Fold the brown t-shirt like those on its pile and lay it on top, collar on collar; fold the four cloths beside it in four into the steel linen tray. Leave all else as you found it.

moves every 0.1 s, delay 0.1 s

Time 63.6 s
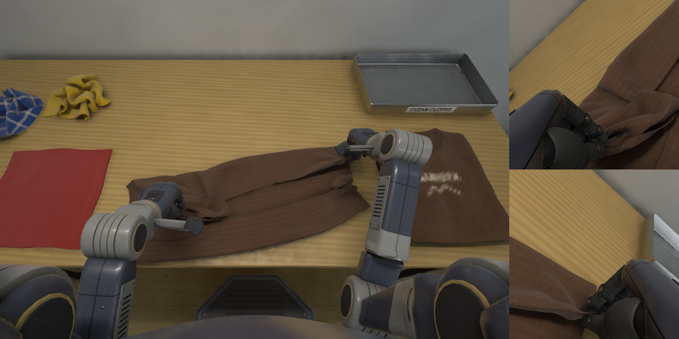C560 R562648346500600500500500600000t515541625i522552626m503549625r487547622l473549610e548630252 L448639304500600500499500400000t515455624i523445627m505460622r488453621l472451610e440620208 E500560

R500492506 L495476518
R500492507 L495477519
R500492506 L495478520
R500491507 L495480521
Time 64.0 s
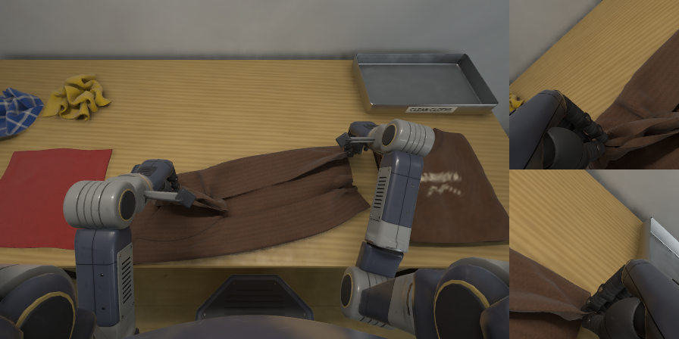C560 R562645349500600500500500600000t515541625i522552626m503549625r487547622l473549610e548629257 L446629313500600500499500400000t515455624i523445627m505460622r488453621l472451610e442629229 E500560

R500491508 L495481522
R500491509 L495481523
R500492509 L495482524
R499491510 L495482525
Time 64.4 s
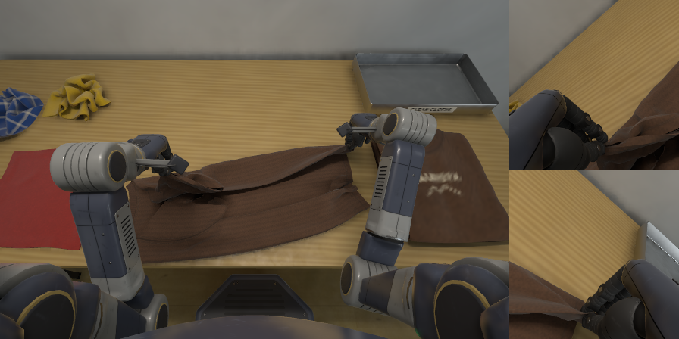C560 R562641353500600500500500600000t515541625i522552626m503549625r487547622l473549610e549628262 L444621323500600500499500400000t515455624i523445627m505460622r488453621l472451610e442630251 E500560

R499491511 L495483526
R500492511 L495484527
R500492511 L495486528
R500493511 L495488528
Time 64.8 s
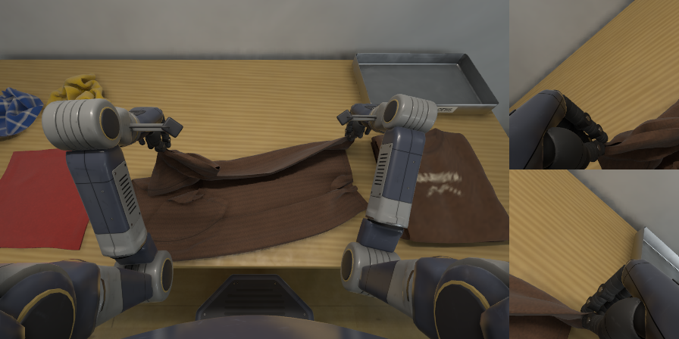C560 R562638358500600500500500600000t515541625i522552626m503549625r487547622l473549610e550627268 L442614335500600499499499400000t515455624i523445627m505460622r488453621l472451610e442627268 E500560

R500495511 L495491528
R500496510 L495494528
R500497510 L495496528
R500498510 L495497529
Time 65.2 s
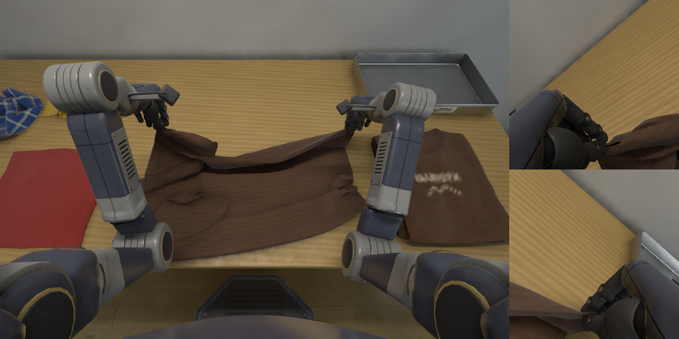C560 R562636363500600500500500600000t515541625i522552626m503549625r487547622l473549610e550625272 L440612348500600499499499400000t515455624i523445627m505460622r488453621l472451610e441622279 E500560

R500498510 L496497530
R500498510 L496498531
R500499510 L496498531
R500498510 L496498530
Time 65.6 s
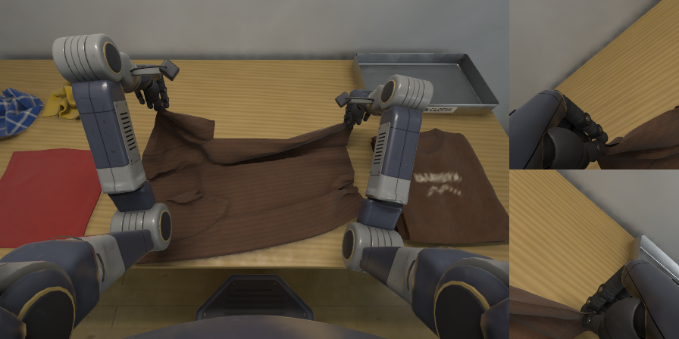C560 R562636368500600500500500600000t515541625i522552626m503549625r487547622l473549610e551623276 L438611362500600499499499400000t515455624i523445627m505460622r488453621l472451610e440618287 E500560

R500499509 L496498530
R500499509 L496498529
R500499509 L497499527
R500499509 L498500526
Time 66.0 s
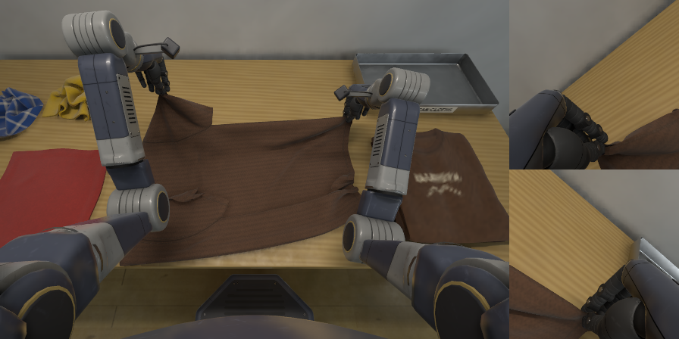C560 R562636372500600499500501600000t515541625i522552626m503549625r487547622l473549610e551621280 L437611375500600499499499400000t515455624i523445627m505460622r488453621l472451610e440612294 E500560

R500501508 L498504524
R500503508 L498510523
R500504508 L498517522
R500506508 L498521521
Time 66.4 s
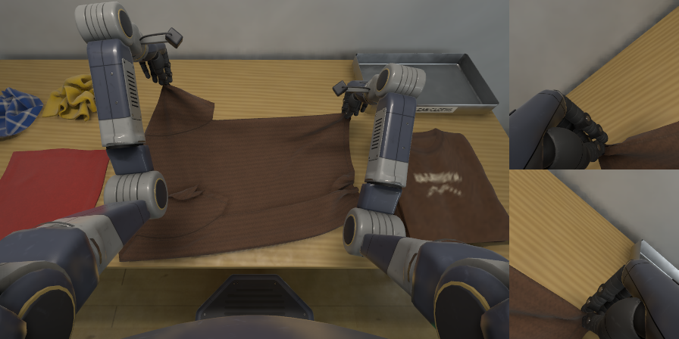C560 R562637376500600500500500600000t515541625i522552626m503549625r487547622l473549610e552620282 L436615386500600499499499400000t515455624i523445627m505460622r488453621l472451610e439609298 E500560

R500509508 L499524520
R500509508 L499526520
R500509508 L499527519
R500509507 L499527518
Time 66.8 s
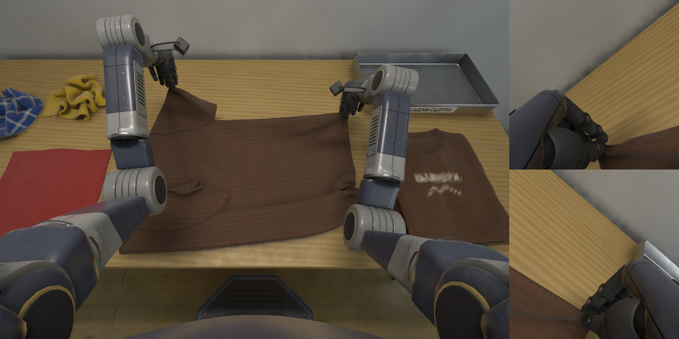C560 R562641380500600499500501600000t515541625i522552626m503549625r487547622l473549610e552619283 L436627395500600499499499400000t515455624i523445627m505460622r488453621l472451610e439607299 E500560

R500510506 L500525517
R500510506 L500524517
R500511506 L500524516
R500511506 L500524515
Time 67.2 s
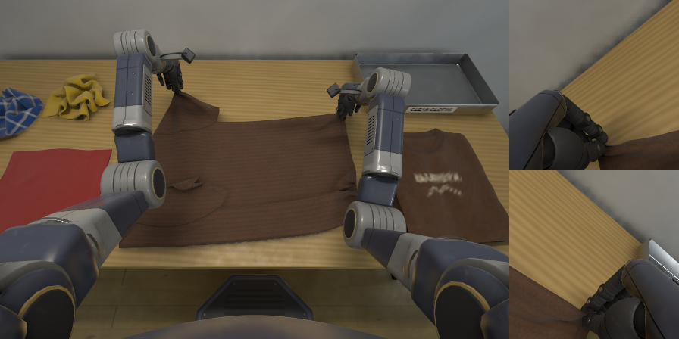C560 R562646383500600499500501600000t515541625i522552626m503549625r487547622l473549610e552619284 L436638403500600499499499400000t515455624i523445627m505460622r488453621l472451610e439604302 E500560

R500512504 L500523513
R500511503 L500521511
R500508502 L500516508
R500505502 L500511505
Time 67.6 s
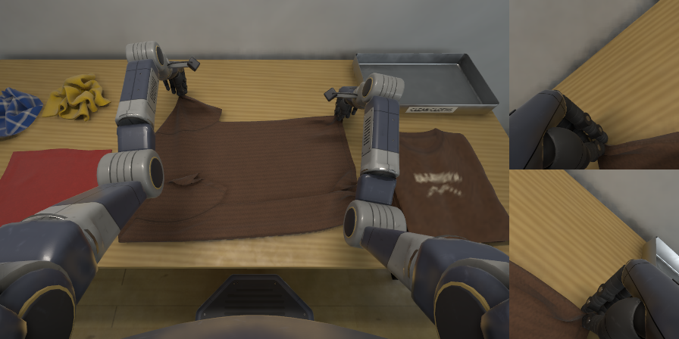C560 R562651385500600499500501600000t515541625i522552626m503549625r487547622l473549610e552618285 L436648408500600499499499400000t515455624i523445627m505460622r488453621l472451610e438600305 E500560

L500505502
L500501500
R500499499
hold
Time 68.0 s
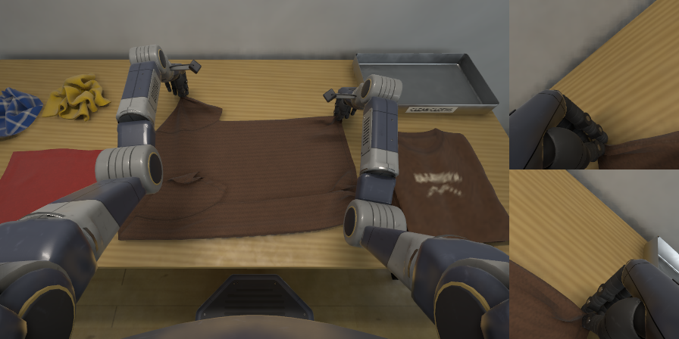C560 R562652386500600500500500600000t515541625i522552626m503549625r487547622l473549610e552618285 L436649409500600500499500400000t515455624i523445627m505460622r488453621l472451610e438599306 E500560

hold
hold
L500499498
hold
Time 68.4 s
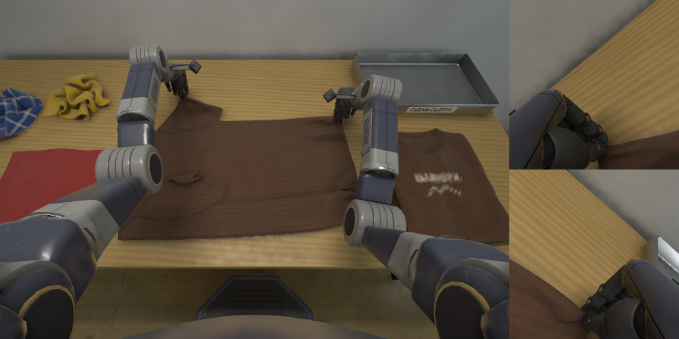C560 R562652386500600500500500600000t515541625i522552626m503549625r487547622l473549610e552618285 L436649409500600500499500400000t515455624i523445627m505460622r488453621l472451610e438599305 E500560

hold
L500499498
hold
hold
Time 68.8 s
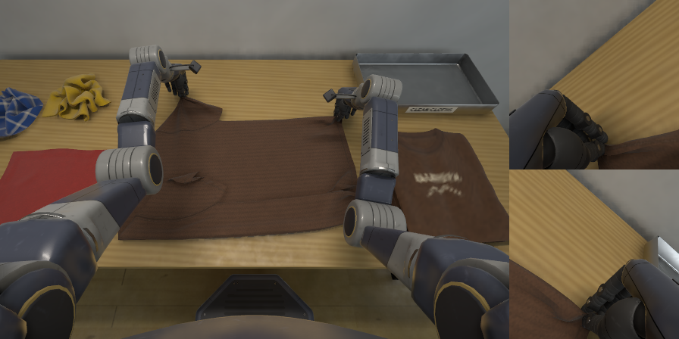C560 R562652386500600500500500600000t515541625i522552626m503549625r487547622l473549610e552618285 L436649409500600500499500400000t515455624i523445627m505460622r488453621l472451610e438600305 E500560

R500497498 L500494497
R500495497 L501489494
R500493495 L501483491
R500491493 L501480488
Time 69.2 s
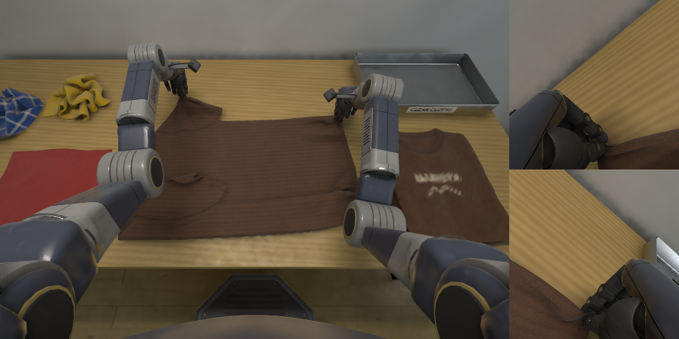C560 R562650385500600500500500600000t515541625i522552626m503549625r487547622l473549610e552618284 L436645407500600500499500400000t515455624i523445627m505460622r488453621l472451610e439602304 E500560

R500490493 L500477485
R500490492 L500476483
R500490491 L501477481
R501491491 L501478480
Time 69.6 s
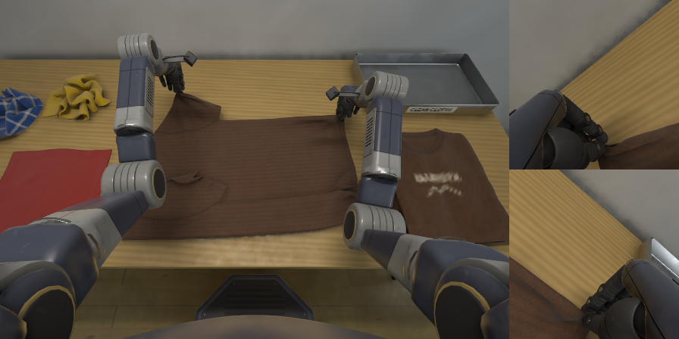C560 R562646382500600500500500600000t515541625i522552626m503549625r487547622l473549610e552619283 L436636400500600500499500400000t515455624i523445627m505460622r488453621l472451610e439606300 E500560

R501491491 L500479479
R500492490 L500480478
R500493489 L500480476
R500493488 L501481475
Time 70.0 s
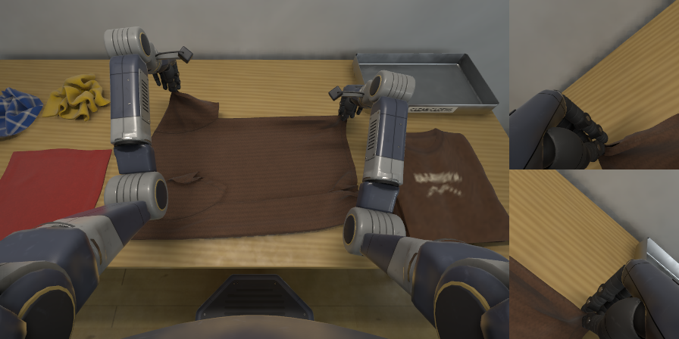C560 R563643378500600500500500600000t515541625i522552626m503549625r487547622l473549610e552621281 L436627391500600500499500400000t515455624i523445627m505460622r488453621l472451610e439610296 E500560

R500494488 L501485474
R500495488 L500487473
R500496488 L500490472
R500497488 L500491472
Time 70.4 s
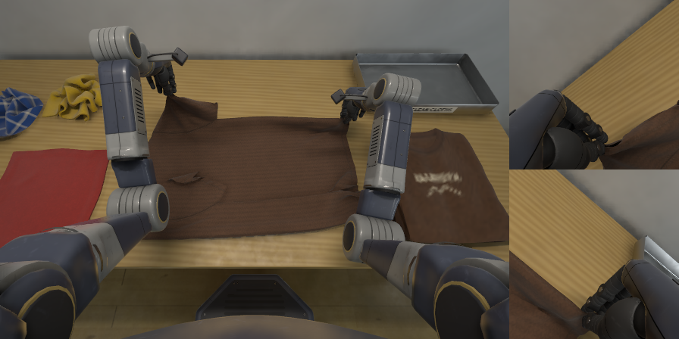C560 R563641373500600500500500600000t515541625i522552626m503549625r487547622l473549610e551622278 L437621380500600500499500400000t515455624i523445627m505460622r488453621l472451610e440615291 E500560

R501498487 L500492472
R501498486 L500493471
R500498486 L501494470
R500499487 L501495469
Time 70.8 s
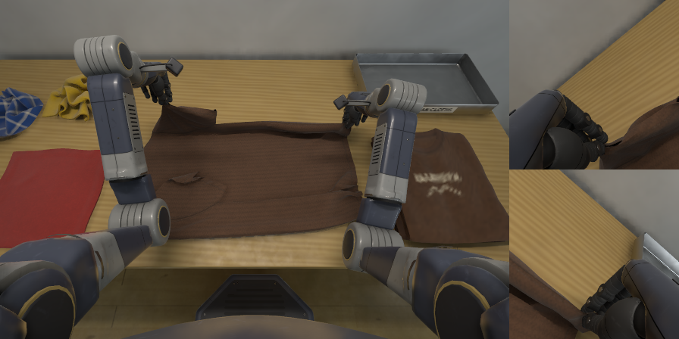C560 R563640368500600500500500600000t515541625i522552626m503549625r487547622l473549610e551624274 L437618368500600500499500400000t515455624i523445627m505459622r488453621l472451610e440619285 E500560

R500499487 L500497470
R500499486 L500500471
R501500487 L501502471
R501502487 L501505471
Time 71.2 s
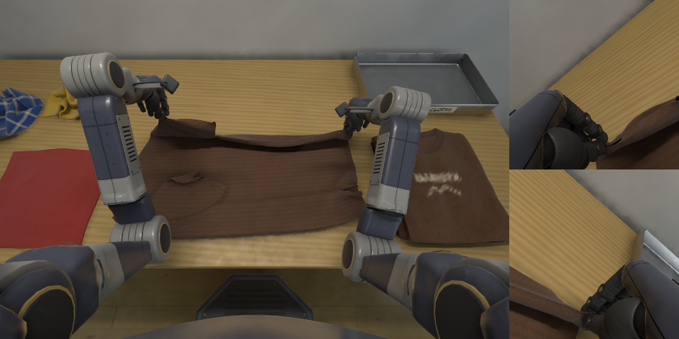C560 R563640362500600500500500600000t515541625i522552626m503549625r487547622l473549610e550626270 L437618355500600500499500400000t515455624i523445627m505460622r488453621l472451610e440623277 E500560

R500504487 L501508472
R500505486 L500510472
R501505487 L500513472
R501506487 L501514472
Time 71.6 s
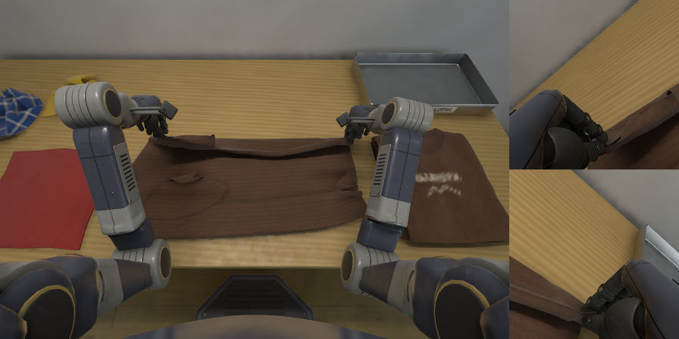C560 R563643357500600500500500600000t515541625i522552626m503549625r487547622l473549610e550628265 L437623343500600500499500400000t515455624i523445627m505460622r488453621l472451610e441628265 E500560

R500507488 L501515473
R500507489 L500515475
R500506489 L500515476
R500506489 L500516477
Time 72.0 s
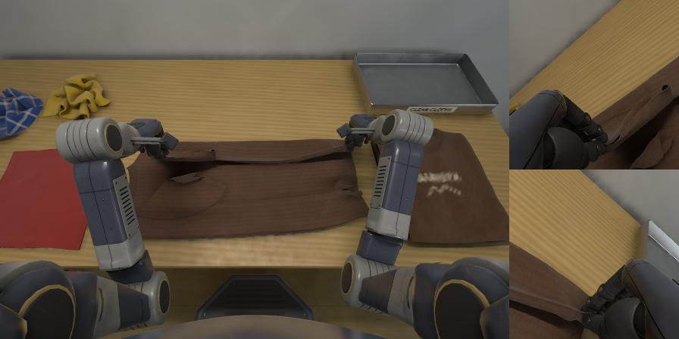C560 R563646352500600500500500600000t515541625i522552626m503549625r487547622l473549610e549629259 L437629332500600500499500400000t515455624i523444627m505460622r488453621l472451610e442630251 E500560

R500507490 L501517477
R501507491 L501518477
R501507491 L500519478
R500508491 L500521480
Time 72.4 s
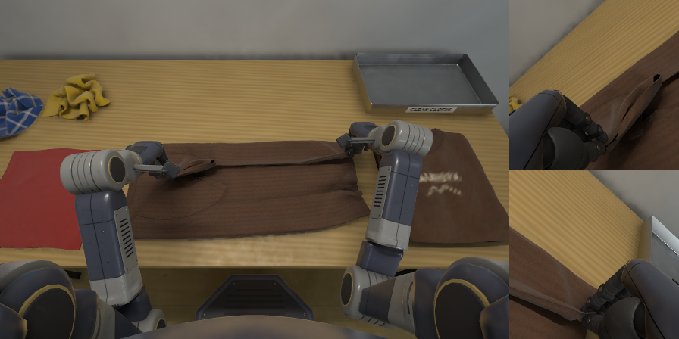C560 R563649348500600500500500600000t515541625i522552626m503549625r487547622l473549610e548630255 L438637323500600500499500400000t515455624i523444627m505460622r488453621l472451610e443630234 E500560

R500508492 L500522480
R500508493 L500523480
R500508493 L500522482
R500507494 L501520485
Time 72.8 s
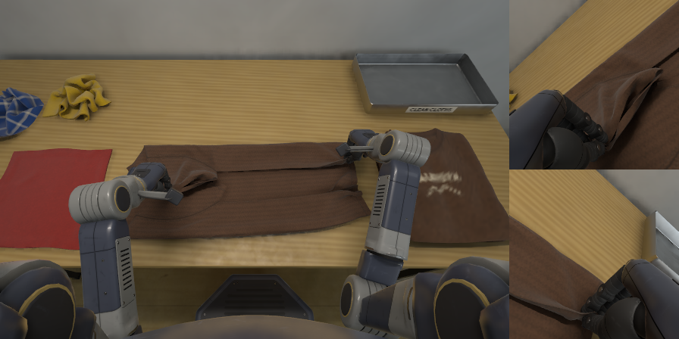C560 R563653346500600500500500600000t515541625i522552626m503549625r487547622l473549610e547630251 L438647315500600500499500400000t515455624i523444627m505460622r488453621l472451610e445625218 E500560

R500505496 L501516489
R500504497 L500511492
L500506495
hold
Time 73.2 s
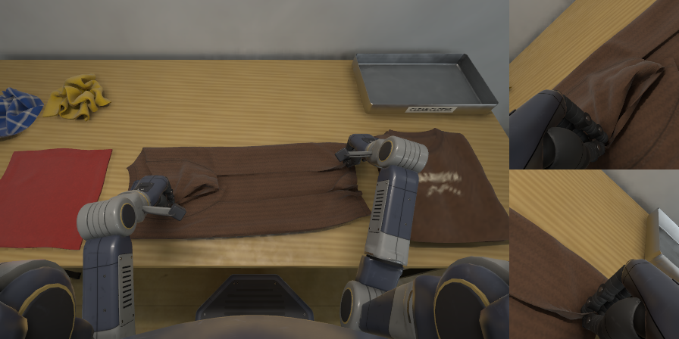C560 R563655345500600500500500600000t515541625i522552626m503549625r487547622l473549610e547630249 L438653312500600500499500400000t515455624i523445627m505460622r488453621l472451610e445622212 E500560

hold
hold
hold
hold
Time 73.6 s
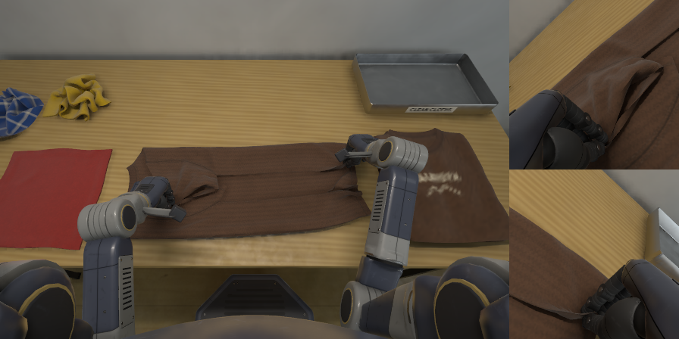C560 R563655345500600500500500600000t515541625i522552626m503549625r487547622l473549610e547630249 L438653312500600500499500400000t515455624i523445627m505460622r488453621l472451610e445622212 E500560

L499500501
hold
hold
hold
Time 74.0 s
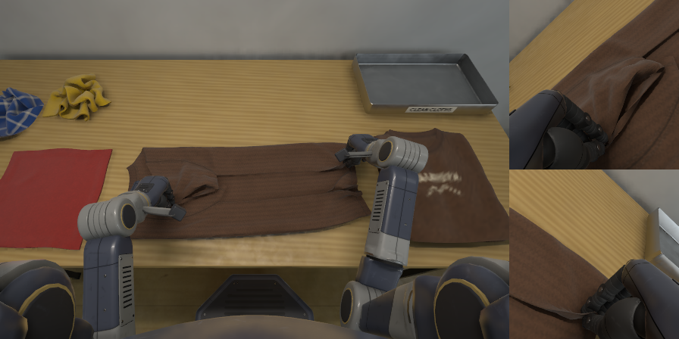C560 R563655345500600500500500600000t515541625i522552626m503549625r487547622l473549610e547630249 L438653312500600500499500400000t515455624i523445627m505460622r488453621l472451610e445623213 E500560

hold
hold
R500497497 L500497497i495528487
R500495496t504530484i498483492m502495496r500504500l498504500 L500494495t504473485i496521491m500498500r499496501l499496500
